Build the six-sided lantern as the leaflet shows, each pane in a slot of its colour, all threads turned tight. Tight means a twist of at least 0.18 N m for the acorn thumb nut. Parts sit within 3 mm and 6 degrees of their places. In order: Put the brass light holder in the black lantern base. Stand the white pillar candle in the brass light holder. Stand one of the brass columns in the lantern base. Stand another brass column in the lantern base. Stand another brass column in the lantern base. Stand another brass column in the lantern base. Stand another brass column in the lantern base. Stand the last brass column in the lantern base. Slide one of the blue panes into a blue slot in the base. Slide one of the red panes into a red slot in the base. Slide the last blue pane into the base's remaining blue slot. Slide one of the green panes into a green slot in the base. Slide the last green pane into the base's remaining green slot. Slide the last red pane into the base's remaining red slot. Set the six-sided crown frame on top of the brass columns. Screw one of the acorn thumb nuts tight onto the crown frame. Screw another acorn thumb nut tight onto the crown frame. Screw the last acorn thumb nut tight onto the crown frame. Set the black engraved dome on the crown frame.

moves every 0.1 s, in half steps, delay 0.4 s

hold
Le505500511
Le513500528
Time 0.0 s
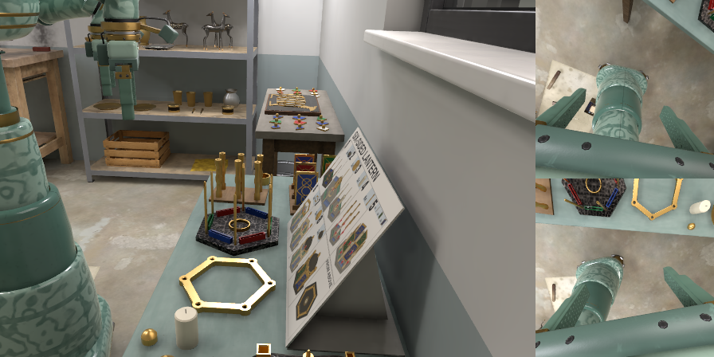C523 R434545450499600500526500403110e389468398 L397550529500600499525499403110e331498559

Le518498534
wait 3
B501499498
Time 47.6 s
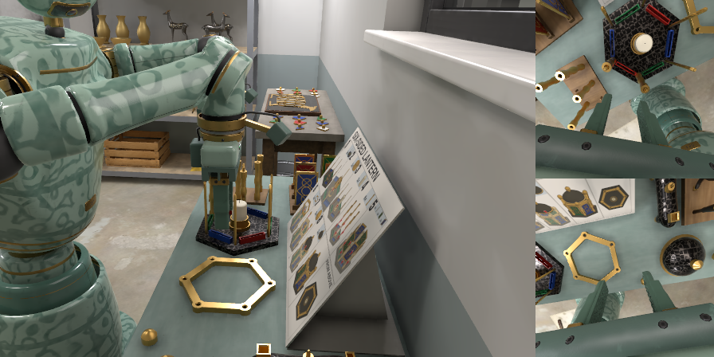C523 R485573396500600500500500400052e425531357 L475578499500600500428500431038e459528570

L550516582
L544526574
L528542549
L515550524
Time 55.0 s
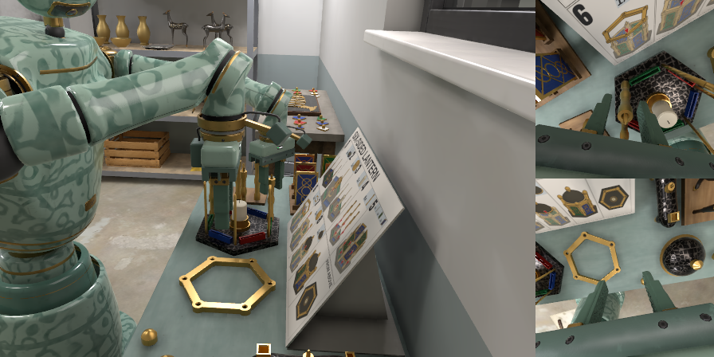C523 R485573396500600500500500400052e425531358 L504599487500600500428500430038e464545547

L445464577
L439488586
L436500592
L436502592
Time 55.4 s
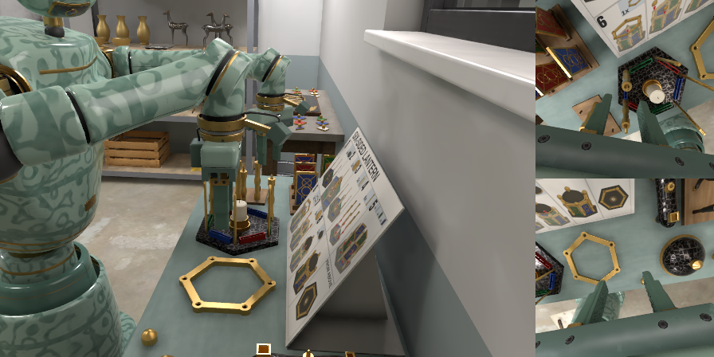C523 R485573395500600500500500400052e425531358 L501581490501600499428500430038e464534551

L436502592
L436502592
L434510590
L437520586
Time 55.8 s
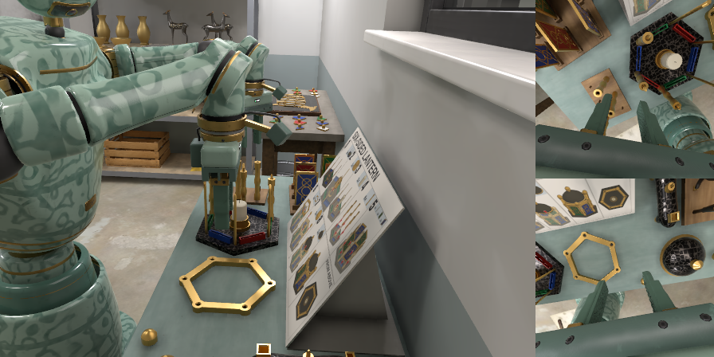C523 R485573396500600500500500400052e425531357 L489578509501600499428500430038e458530572

L448534571
L469552545
L485548521
L495524506
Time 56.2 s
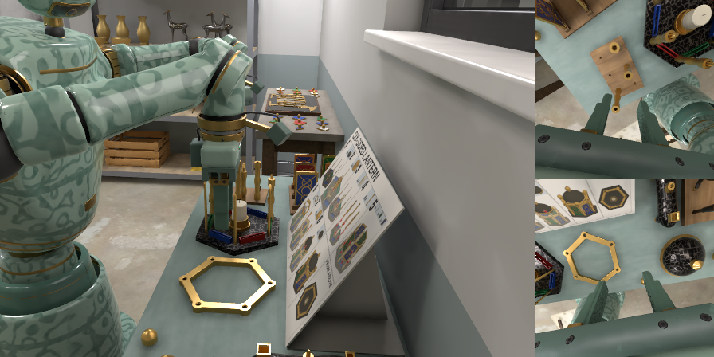C523 R485573396500600500500500400052e425531357 L475579529501600499428500430038e446531593

hold
hold
hold
L499520498
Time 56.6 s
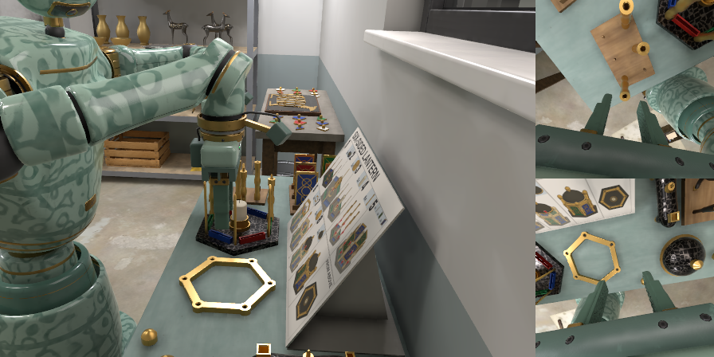C523 R485573396500600500500500400052e425531357 L470589537500600499428500430038e437536602

L499540498502502499500e502530499
L497550500
L498550501
L498544501
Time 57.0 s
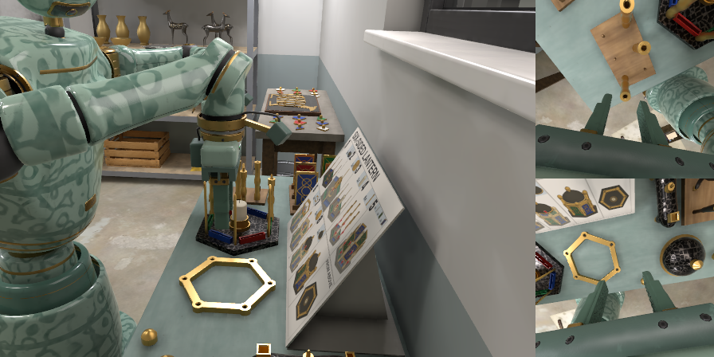C523 R485573396500600500500500400052e425531357 L470589537500600500428500430038e437537602

L497532500
L499516498
L500502500
hold
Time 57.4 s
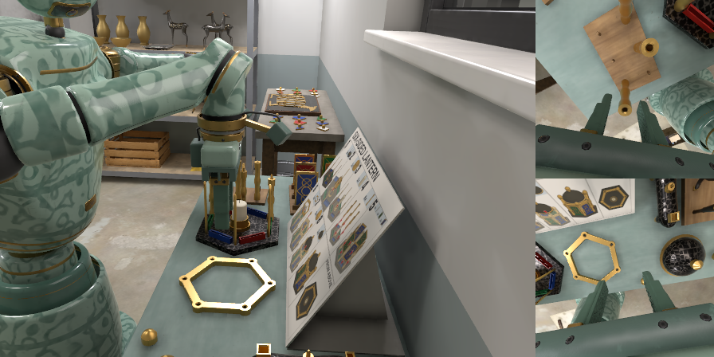C523 R485573396500600500500500400052e425531357 L469600537500600500428500431038e437543602

hold
L497498500500500500475
hold
L500500500
hold
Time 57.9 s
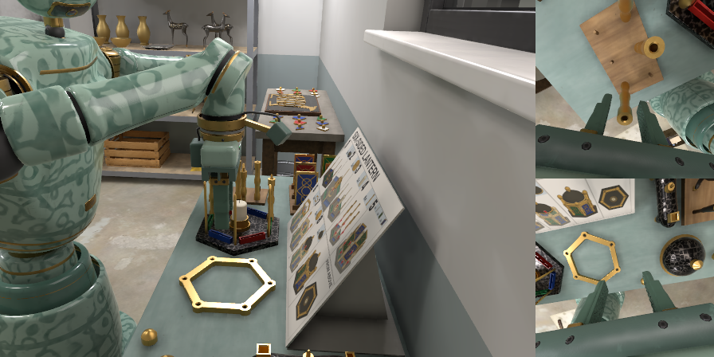C523 R485573396500600500500500400052e425531357 L469603537501600500428500431038e437546602

L500496500
L500474500500500500494
L500448497
L498424484
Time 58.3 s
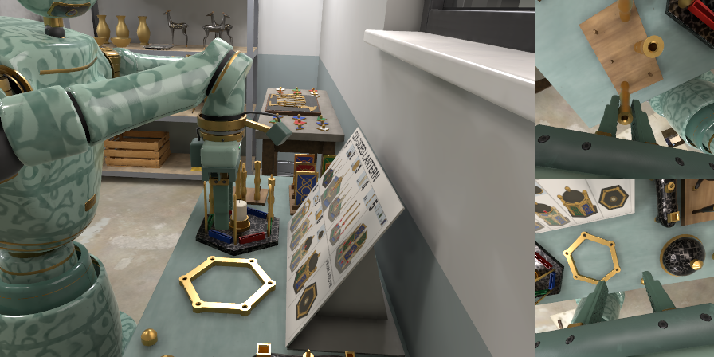C523 R485573396500600500500500400052e425531357 L469603537500600500428500431018e437545602

L496410468
L497410448
L496418431
L496434414
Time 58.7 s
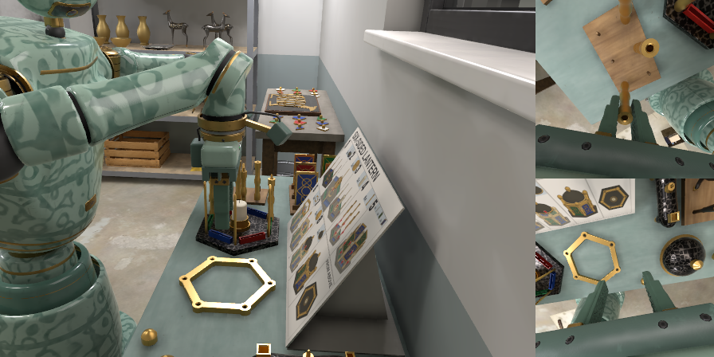C523 R485573396500600500500500400052e425531357 L470598537500600500428500431018e437543602

L495450405
L497454401
L496454399
L494456400497500500500
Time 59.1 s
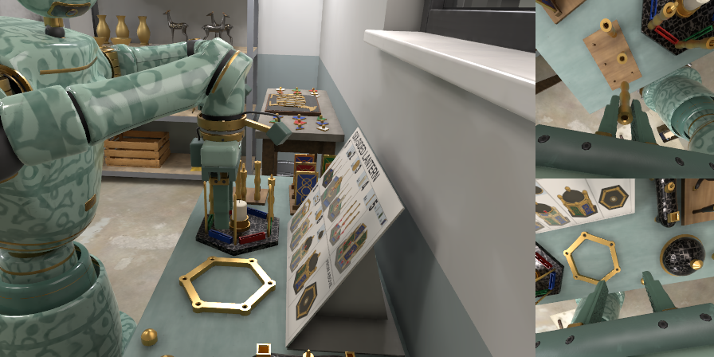C523 R485573396500600500500500400052e425531357 L469579526500600501428501431017e445530594

L494456400e525468412
L496456399e519468407
L496460399e512470402
L497478401
